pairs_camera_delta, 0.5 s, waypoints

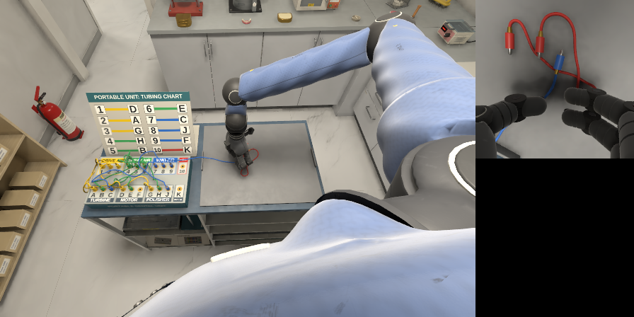R -3 3 997, 1 52 85, 58 69 -43, 20, tips 0 -22 159, 15 21 160, -15 20 160. Base. Head -25 58. Camera 905, 0 -52 -85

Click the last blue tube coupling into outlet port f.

position x=+23 y=+4 z=+38 rotation rx=+0.4 ry=+0.6 rz=+0.6 grip=+1 thumb thumb_x=+0 thumb_y=+0 thumb_z=+0 index index_x=+0 index_y=+0 index_z=+0 middle middle_x=+0 middle_y=+0 middle_z=+0 | base forward=+0 left=+0 turn_left=+0.0 | head pan=+0.1 tilt=+0.0
